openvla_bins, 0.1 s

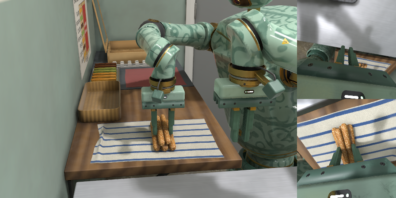R 39 84 857, 2 92 38, -100 4 -4, 32. L 192 75 649, 2 92 39, -100 4 -4, 12. Base. Camera 448, -2 -92 -39

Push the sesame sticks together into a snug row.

128 128 128 128 128 128 67 128 128 128 128 128 128 29 128 128 128
